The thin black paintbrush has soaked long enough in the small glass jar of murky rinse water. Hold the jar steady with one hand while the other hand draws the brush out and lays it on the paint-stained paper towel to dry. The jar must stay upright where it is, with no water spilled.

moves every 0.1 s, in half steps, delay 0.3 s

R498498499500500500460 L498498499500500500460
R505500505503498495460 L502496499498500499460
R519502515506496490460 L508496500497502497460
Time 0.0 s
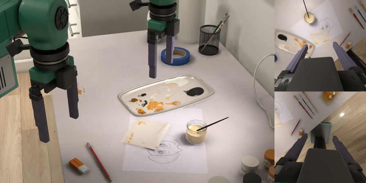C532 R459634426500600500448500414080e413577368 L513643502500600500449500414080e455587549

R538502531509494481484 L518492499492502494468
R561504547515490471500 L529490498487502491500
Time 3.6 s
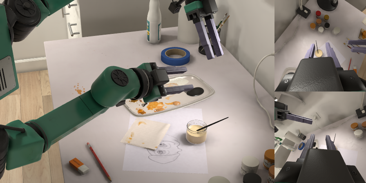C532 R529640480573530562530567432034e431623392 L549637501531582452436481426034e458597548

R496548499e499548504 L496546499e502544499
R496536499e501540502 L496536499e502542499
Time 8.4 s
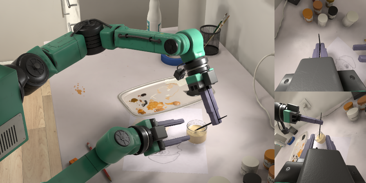C532 R529676480573530562530567432034e431659392 L551680491535580451424494435002e461637547

L472494489508526477500
L472496489508526477500
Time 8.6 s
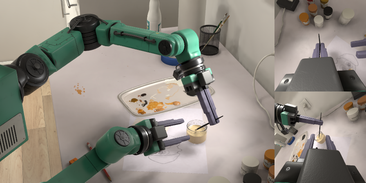C532 R529676480573530562530567432034e431659392 L548679490537578450417503444002e458633548

L473498491508526475500
L471500494508526475500
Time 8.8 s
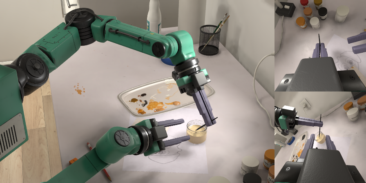C532 R529676480573530562530567432034e431659392 L546679489539577449413512452002e455630549

L472502495508526477500
L476504496507524479500
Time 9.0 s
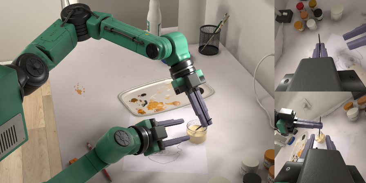C532 R529676480573530562530567432034e431659392 L544679488541575447411520459002e451627550

L481506499505520482500
L485506500505512488500
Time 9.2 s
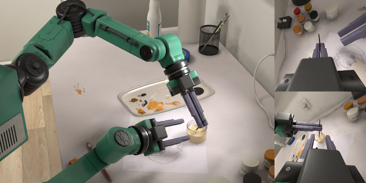C532 R528676480573530562530567432034e431659392 L540679487542572445409531471002e448625551

L492506502503506495500
hold
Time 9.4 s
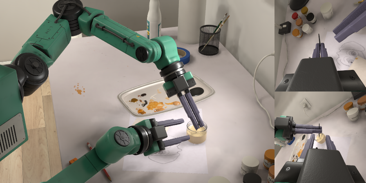C532 R529676480573530562530567432034e431659392 L539680487543571444410535476002e446625552

hold
hold
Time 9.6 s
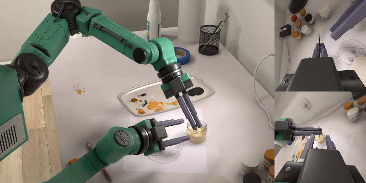C532 R529676480573530562530567432034e431659392 L538681488543571444410538479002e446624552

hold
L498498499500500500532
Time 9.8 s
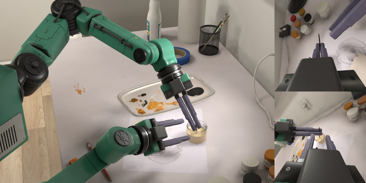C532 R529676480573530562530567432034e431659392 L538681488543571444410538479002e446624552

hold
hold
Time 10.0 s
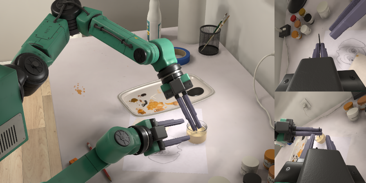C532 R529676480573530562530567432034e431659392 L538681488543571444410538479002e446624552

hold
hold
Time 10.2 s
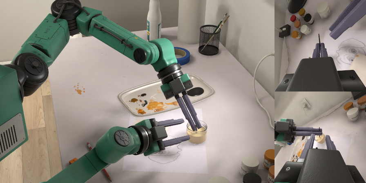C532 R529676480573530562530567432034e431659392 L538681488542571444410538479017e446625552

hold
L495492504
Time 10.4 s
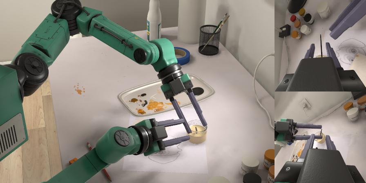C532 R529676480573530562530567432034e431659392 L538681488542571444410537479034e446625552

L488484510
L483476519500500500540
L480468533499502502540
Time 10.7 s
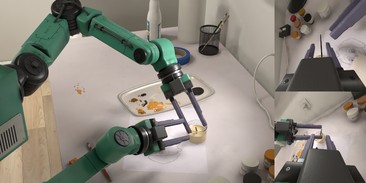C532 R529676480573530562530567432034e431659392 L538681488542571444410538479034e446624552

L485474542496506509540
L495492547495510518513
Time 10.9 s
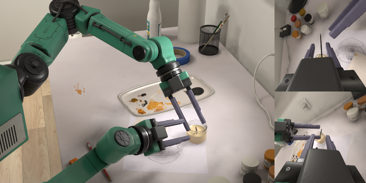C532 R529676480573530562530567432034e431659392 L536678491542571443410537479052e443623553

L507508546492514525500
L513518546489516528500
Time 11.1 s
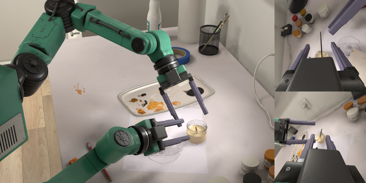C532 R528676480573530562530567432034e431659392 L535676495540571442408535480074e441624553

L515522546490516530500
L514520544492516529500
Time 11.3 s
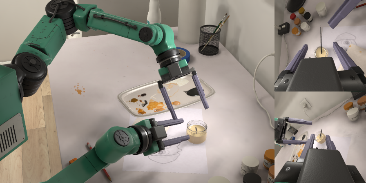C532 R529676480573530562530567432034e431659392 L536677501527573437404523485080e445627553

L510518537492512525500
L506514527494508516500
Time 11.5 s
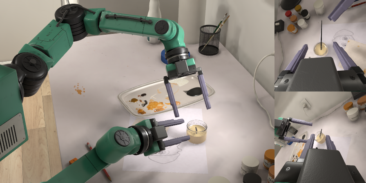C532 R529676481573530562530567432034e431659392 L538680506515572432401512491080e452632551

L500508516498504509500
hold
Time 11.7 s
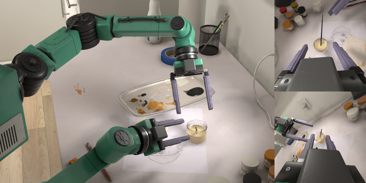C532 R529676480573530562530567432034e431659392 L539681509507571430400505494080e460638547

hold
hold
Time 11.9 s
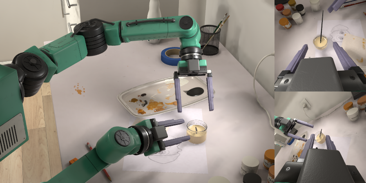C532 R529676480573530562530567432034e431659392 L540682511503570429400500496080e463640545

L498498501500500500500
hold
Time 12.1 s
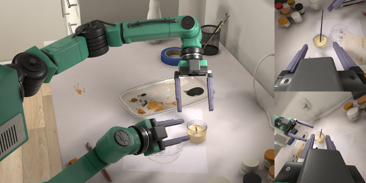C532 R528676480573530562530567432034e431659392 L539682511503571429400501496080e463640545

hold
R501500502 L498502494
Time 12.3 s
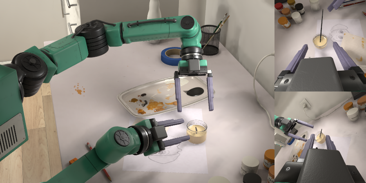C532 R529676480573530562530567432034e431659392 L539682511503571429400500496080e463640545

R503500503 L497510488
R508502508 L497522482
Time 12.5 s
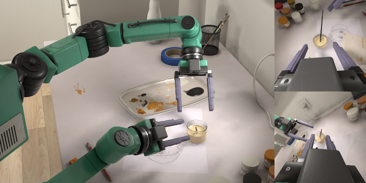C532 R529676480573530562530567432034e431659392 L540682511503570429400500496080e463640545

R512504513 L498530478
R514506515 L498534471
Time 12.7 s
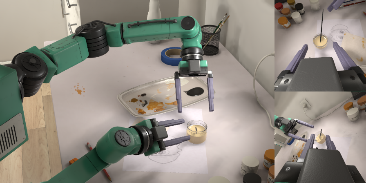C532 R529676481573530562530567432034e431660393 L540684510503570429400500496080e463641545

R516508514500498500500 L498536471
R517508516 L498534471
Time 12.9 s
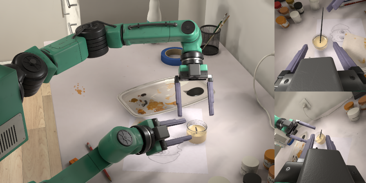C532 R531677482573530562530567432034e432659395 L540687508503571429400500496080e463641545

R516506514 L499532473
R514506515 L498524480
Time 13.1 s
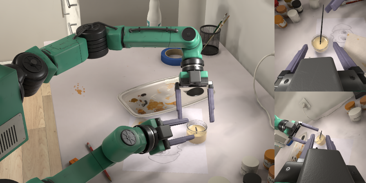C532 R534678484572530563531567432034e433659398 L540692504503570429400500496080e464641545

R514504513502500499500 L498514486500500500474
R509502510 L496506493
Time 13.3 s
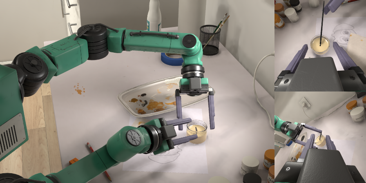C532 R535679486572530563531567433034e434658402 L540695502503571429400500496080e464642544

R504500505
R501498502
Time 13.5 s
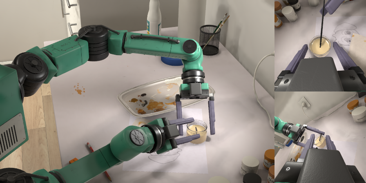C532 R537680488572529563531568433034e434658405 L540697500503570429400500496063e465643544

hold
L498498501500500500495
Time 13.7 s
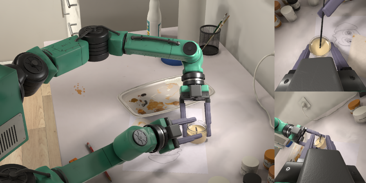C532 R538680488572529563531568433034e434658407 L540697500503570429400500496057e464643544

R496498499499500498466
L498498499
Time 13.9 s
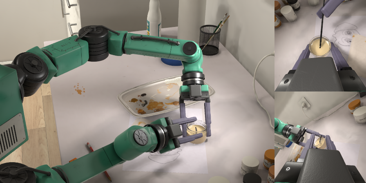C532 R538680488572529563531568433034e434658407 L540697500503570429400500496058e464643544

R498498499500500500500
R498498499
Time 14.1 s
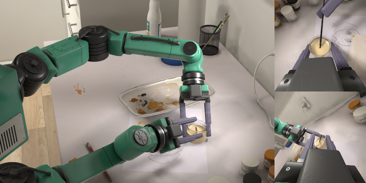C532 R538680488572529563531567433029e434658407 L540697500503570429400500496058e465643544

hold
hold
